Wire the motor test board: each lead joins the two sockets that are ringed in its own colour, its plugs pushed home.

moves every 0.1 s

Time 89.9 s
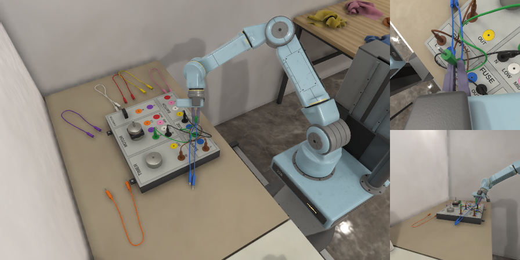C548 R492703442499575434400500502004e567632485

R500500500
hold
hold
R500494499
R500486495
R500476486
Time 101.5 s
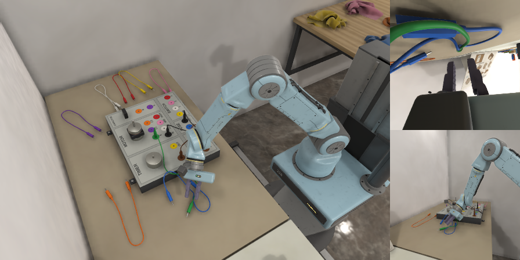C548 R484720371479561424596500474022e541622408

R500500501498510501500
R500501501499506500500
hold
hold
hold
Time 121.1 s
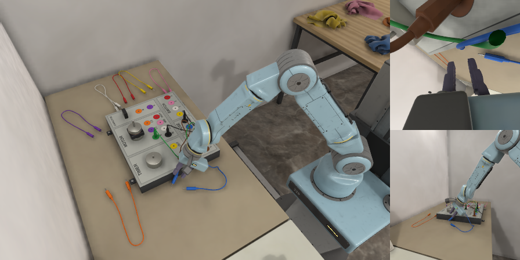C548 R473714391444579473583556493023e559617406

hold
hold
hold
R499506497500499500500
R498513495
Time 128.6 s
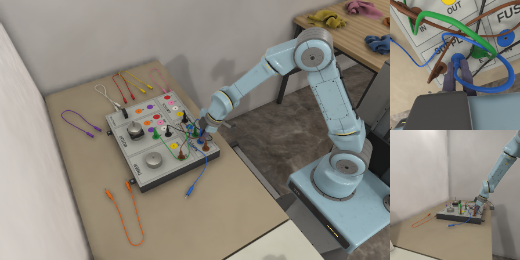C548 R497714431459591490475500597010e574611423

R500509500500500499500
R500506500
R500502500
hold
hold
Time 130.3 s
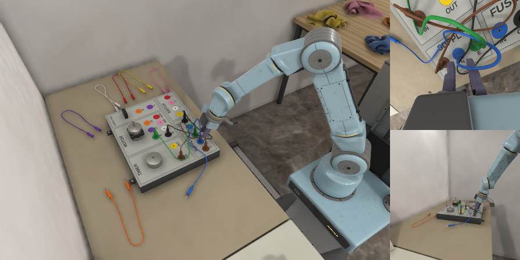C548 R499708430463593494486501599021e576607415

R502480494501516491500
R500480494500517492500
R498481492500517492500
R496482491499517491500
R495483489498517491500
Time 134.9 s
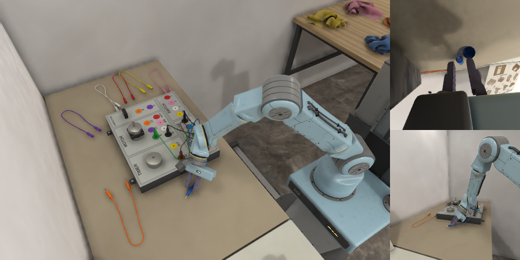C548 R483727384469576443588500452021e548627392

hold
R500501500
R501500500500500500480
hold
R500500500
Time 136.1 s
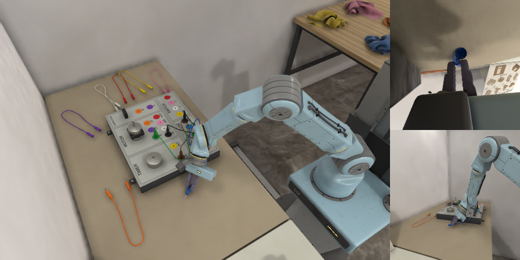C548 R483726384469576443588500452010e549626391

R499477505504493498500
R497473507506488497500
R495472507508485497500
R495472507509484497500
R495471507509483498500
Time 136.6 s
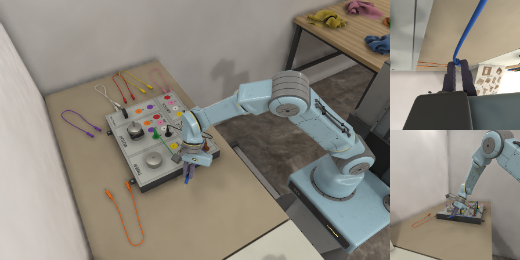C548 R482712387485584448596501473010e552623391

R495472507509483498500
R495472507509483499500
R495473508510483499500
R496474510510483500500
R497477513509483501500
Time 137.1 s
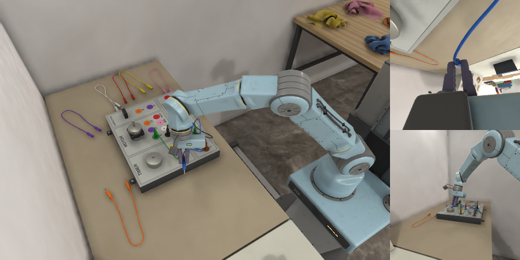C548 R480696392501593462600501505010e553622390

R497479516509483501500
R498482518509483501500
R498486519509483502500
R499487521509483503500
R499489521509483504500
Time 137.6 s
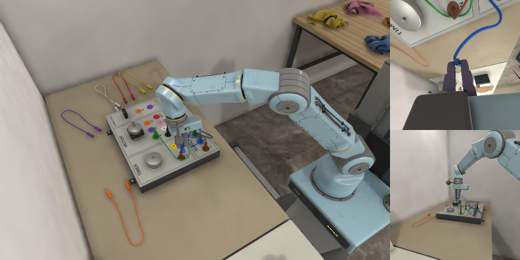C548 R479687402507598480593501537010e553622393

R500491521509483504500
R500492521509483505500
R501494522508483505500
R502495522507483506500
R501496522507483506500
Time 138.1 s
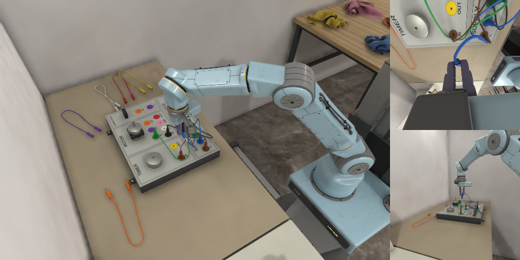C548 R479683414501600496576502565010e556619395

R502496521507484507500
R502497521507484507500
R503497520506484507500
R502499512503490504500
R501499504501497502500
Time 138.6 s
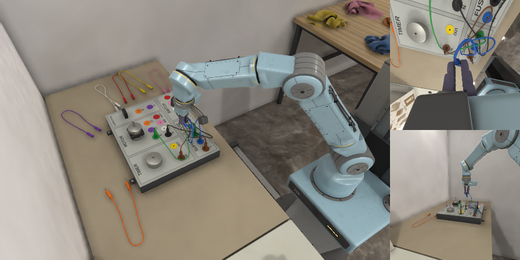C548 R480682424489599506556501583010e562614398

R500500500
hold
hold
hold
R502500509502493503500
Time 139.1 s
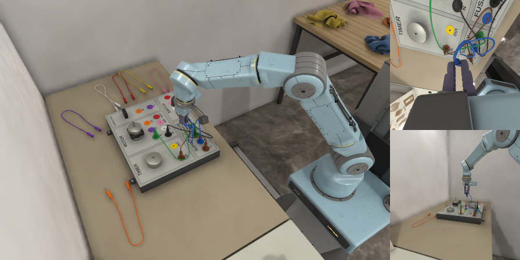C548 R480682424488599506556502583010e562614398

R503500518504486507500
R505499523504483509500
R505500522504483509500
R505501522503484509500
R506502522503483509500
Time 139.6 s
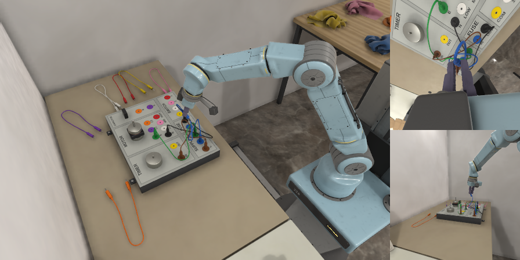C548 R482682435472596507529502596010e570609405

R506503522502483509500
R506504522501483509500
R507507523501483510500
R507509522500484510500
R507513519499484509500
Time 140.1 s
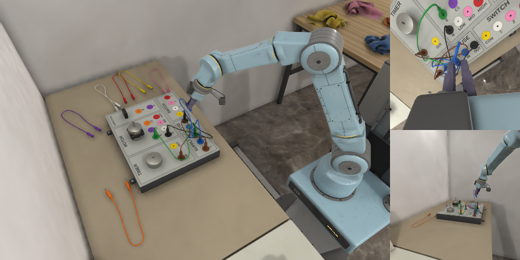C548 R486685447454589497497501600010e577608417

R506517517499483509500
R506521514499482510500
R506523511498483509500
R506524509497483509500
R505524508496483509500
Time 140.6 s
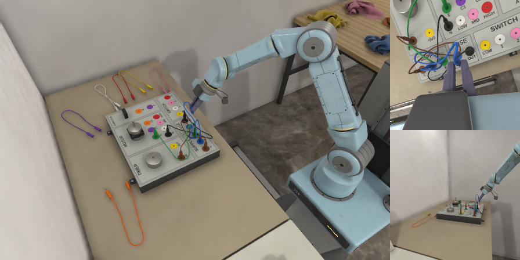C548 R489696454444580478465501594010e581613438

R504525506495483509500
R502524503495483508500
R497518496495483508500
R491512490495484508500
R490506488496487506500
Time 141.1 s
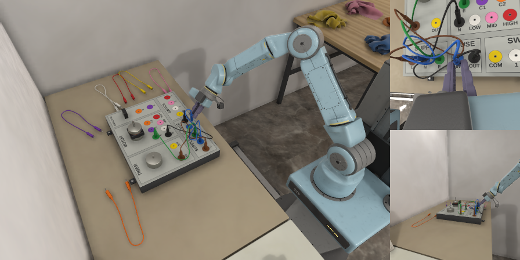C548 R488707454443567453438501578010e581627458

R492502492496490504500
R495499495498495502500
hold
R499500499
R500501500500500500500
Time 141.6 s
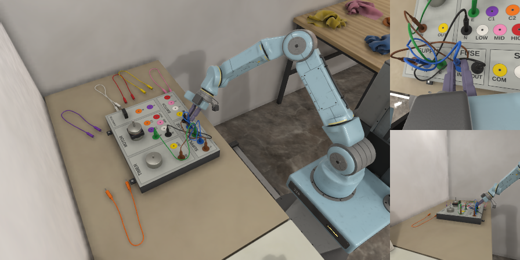C548 R486707451445564446431501572010e579631461

hold
R500500500
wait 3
R500501500500500501500
R500503500
R500505500
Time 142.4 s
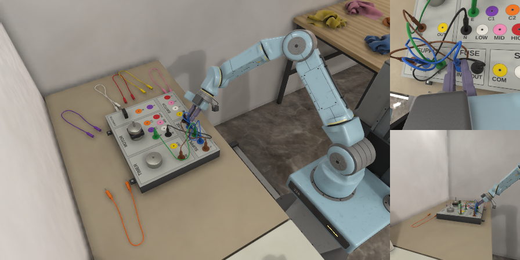C548 R486708452445563446431501572010e580631462

R500506499
R500507500
hold
hold
R501506499
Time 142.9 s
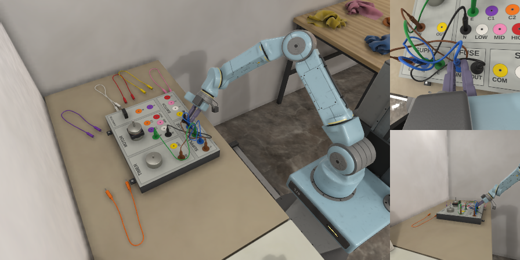C548 R485709452443562446431500572010e580632463

hold
R500506499501500497500
R499502499502500494500
R498498499504500492500
R499496500
R502497501
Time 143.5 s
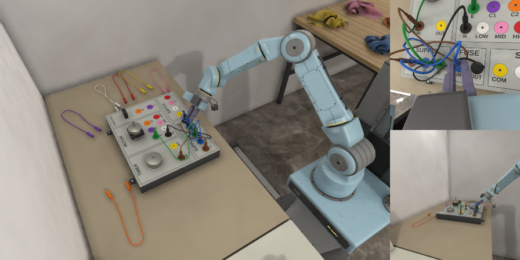C548 R485708451448568448431502572010e577630458

R503501502
R501504500
R500506499
R500506500
R500504500
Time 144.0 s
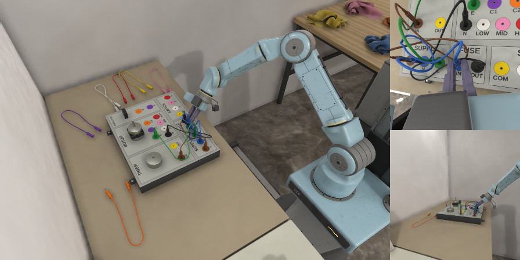C548 R486710452448568448431502572010e577630459

R500502500
hold
hold
R500508500500500499500
R500514500
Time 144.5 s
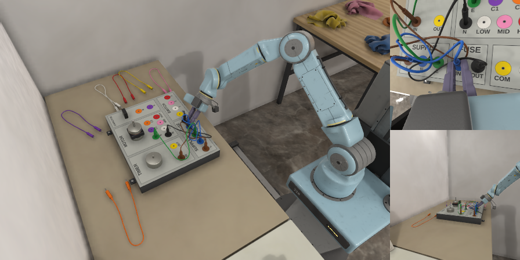C548 R486712452448568448431502572010e577631460

R500513500
R499510499501500498500
R499506499501500498500
R499503500
R499502500500500499500
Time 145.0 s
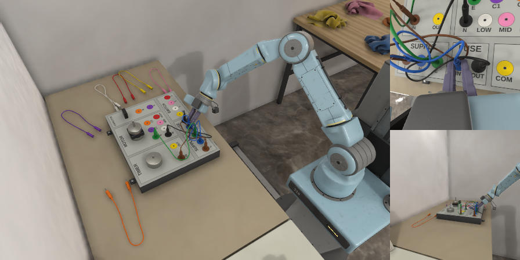C548 R486713452448568448431502572011e576632460

hold
hold
R499502499500500499510
R499502499500500499509
hold
hold
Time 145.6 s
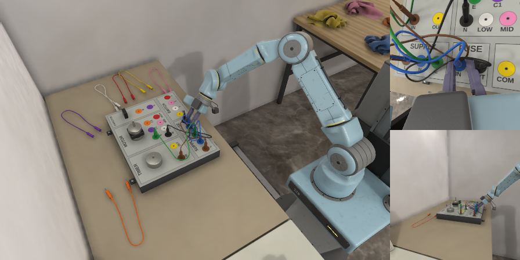C548 R486713451449569448431503572020e576632460

hold
hold
R502495502
R505490504501500500500
R510481507503500498500
R513474509505500494500
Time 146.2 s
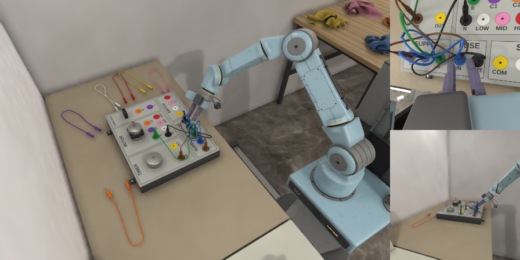C548 R489707454451571450431503572020e578628458

R512469508509500491500
R510468507512499488500
R508466506513499486500
R506468505512500487500
R504476503510499489500
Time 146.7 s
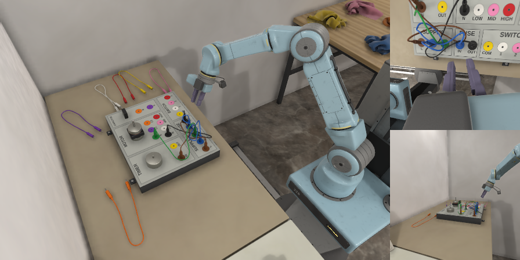C548 R493690457468589467431502572020e578617442

R503485502507499492500
R501493501504500496500
hold
hold
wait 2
B500499500
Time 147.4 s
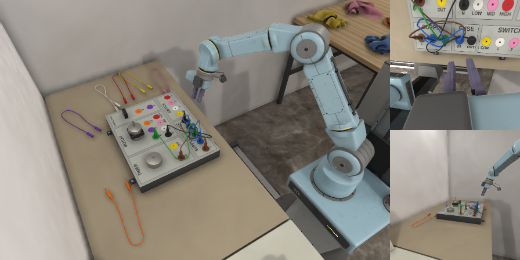C548 R494687457473592472431502572020e577615438

B500492500
B500480500
B500466500
B500455500
B500447500
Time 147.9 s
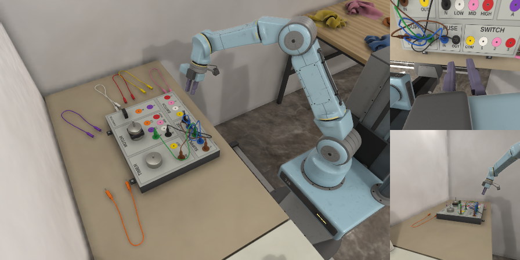C548 R486687471473592472431502572020e571615449

B500442500
B500442500
B500445500
B500453500
B500463500
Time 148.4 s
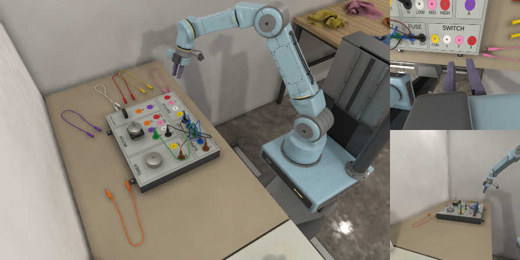C548 R472687497473592471431502572020e556615476

B500474500
B500488500
hold
hold
R499498495500500500503 B500499500
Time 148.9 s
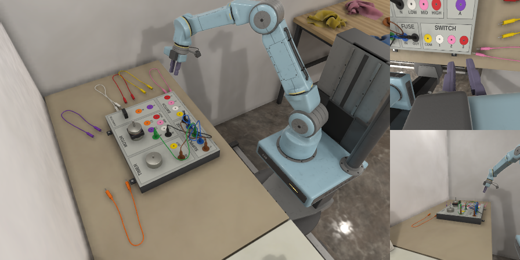C548 R470687501473592472431502572020e553615481

R497497489
R492498477502497498500
R489499465504494496500
R487500458507491494500
R488501458510489492500
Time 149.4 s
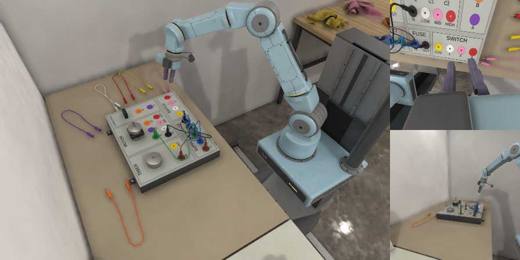C548 R465686485483596477424502565023e549614474

R487501458511488492500
R487501457511487492500
R488500458511487493500
R487500459511488494500
R487501459512488494500
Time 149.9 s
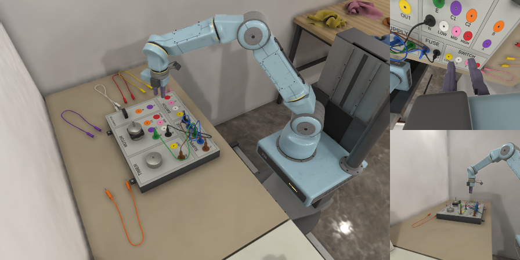C548 R458687462499600496411501546023e538616460

R487501456512487494500
R487501456512487495500
R487501458513488496500
R487501458513488496500
R487501457513487497500
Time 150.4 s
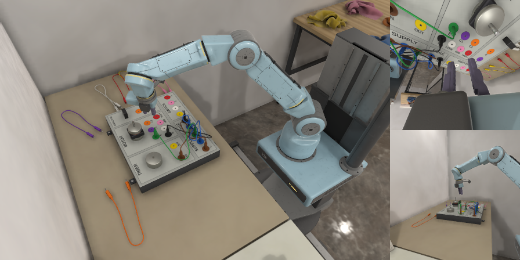C548 R451687438506598520403501524023e528622442

R487502457513487498500
R487503457513487498500
R487503457514487498500
R487504458514488499500
R487506458513488500500
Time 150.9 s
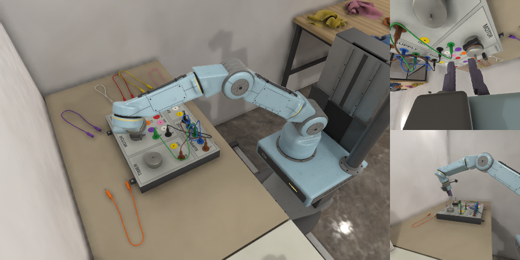C548 R444689415501589545400501501023e521633421

R487507459513488501500
R487509459513487501500
R488512459513487502500
R488517462513488503500
R489522465513488503500
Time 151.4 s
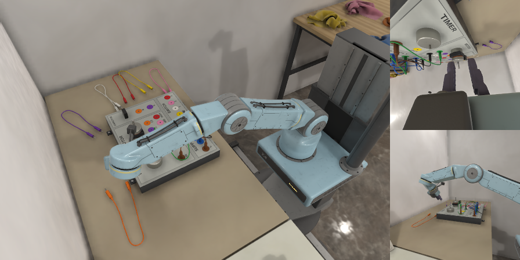C548 R438696393485576564403500478023e517649400

R491531472513488503500
R494537481513488504500
R495541486512487505500
R496541489511488505500e501514488
R498533494509490505500
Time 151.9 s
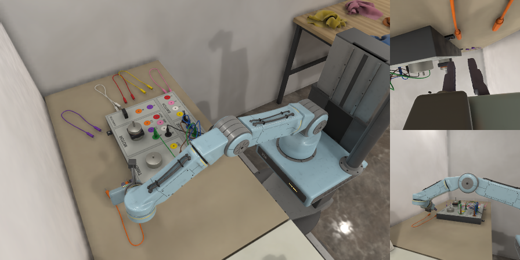C548 R435716384464557574410500457023e518661388

R499524497506493503500
R500513499503496502500
R500506500
hold
hold
R500501500
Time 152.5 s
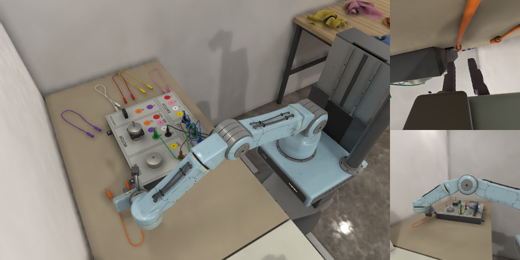C548 R434721384459553574412499452023e518663387

hold
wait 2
R496502506500501500500
R492505511500502500500
R492511512500503500500
R495514509501503500500
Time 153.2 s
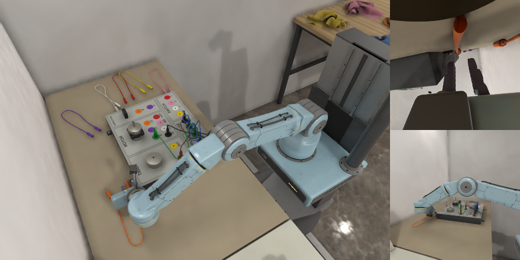C548 R432724387461553575411499455023e516666388

R497512506
R498508503500500500500
hold
R500502500
hold
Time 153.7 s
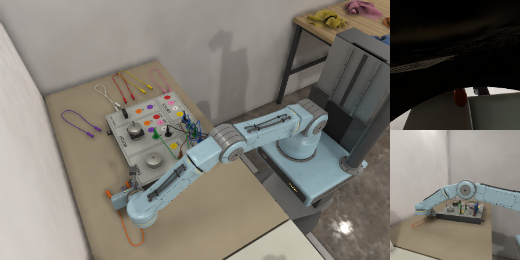C548 R431728389462553576410499456023e515669388

R500500500500500500477
hold
hold
hold
hold
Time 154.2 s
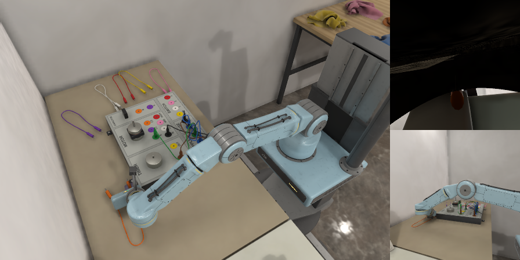C548 R431728389462553576410499456011e515669388

hold
hold
hold
R501495500
R501489500
R501477500497502498500
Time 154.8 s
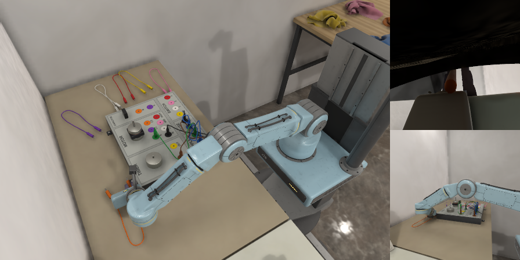C548 R431725389462553576410499455010e516667388

R500467502493504497500
R500461505488506495500
R500460508486507494500
R500460511484508494500
R500461513484509494500
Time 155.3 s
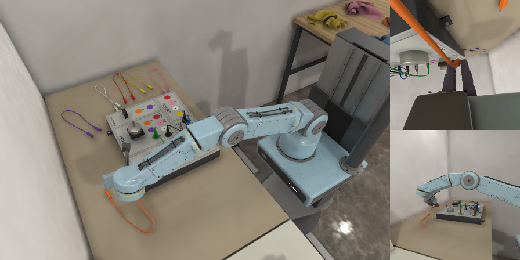C548 R432705392475571566406499466010e515657396

R501464518484509495500
R503469523484508495500
R504472530483508496500
R504479533483508496500
R505484536483508497500e500476544
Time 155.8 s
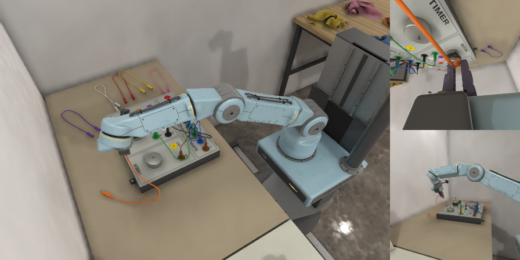C548 R433689406491590542402499481010e514647412

R506489538483508497500
R507492540483508498500
R507495539483509498500
R507497538483509499500
R506500540482508500500
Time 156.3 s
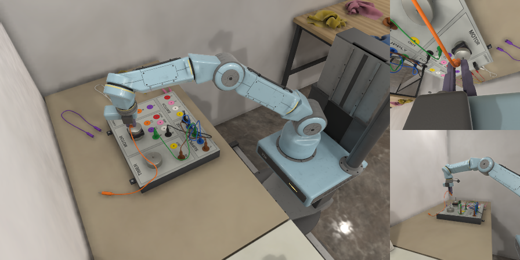C548 R436685426499599513400500496010e516636437

R507501541482508500500
R507504539482508500500
R507508539483508501500
R507512537483508502500
R507521532483509502500
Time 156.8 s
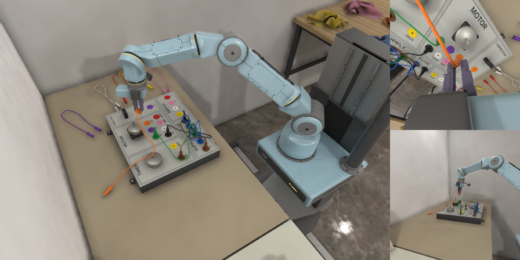C548 R440688448497598480401499511010e522631461

R506527527483509503500
R504532520483508503500
R503533516483508504500
R502527510486506503500
R502518505491504502500
